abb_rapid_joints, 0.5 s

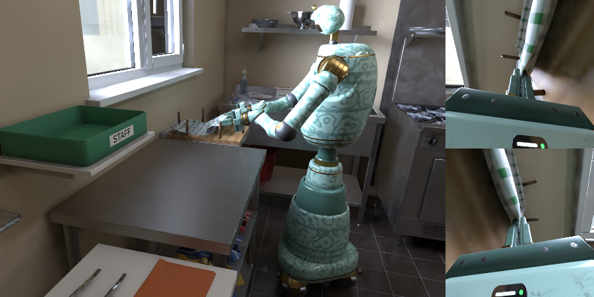R joints 37 22 -64 97 -13 -67 6, 576 -72 966, 96 10 -26, 26 2 96, 4. L joints 35 21 -63 98 -13 -81 13, 565 100 964, 96 9 -26, -26 -3 -97, 3. Torso joints 397. Base. Camera 157 1681 1413, 23 -91 -34, -97 -25 3
T_ROB_R: MoveAbsJ [37.0,22.3,-64.2,96.9,-13.2,-67.2,5.8], vmax, fine, tool0;
T_ROB_R: g_MoveTo 4.0;
T_ROB_L: MoveAbsJ [34.7,20.6,-63.3,97.9,-12.9,-81.3,13.2], vmax, fine, tool0;
T_ROB_L: g_MoveTo 3.2;
Set_torso [396.6];
Set_base [0.0,0.0,0.0];

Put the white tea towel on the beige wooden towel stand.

T_ROB_R: MoveAbsJ [31.1,24.0,-66.3,99.2,-22.4,-68.4,12.1], vmax, fine, tool0;
T_ROB_R: g_MoveTo 0.0;
T_ROB_L: MoveAbsJ [28.9,21.4,-65.6,99.3,-21.1,-82.3,18.5], vmax, fine, tool0;
T_ROB_L: g_MoveTo 0.0;
Set_base [0.0,-0.1,0.0];
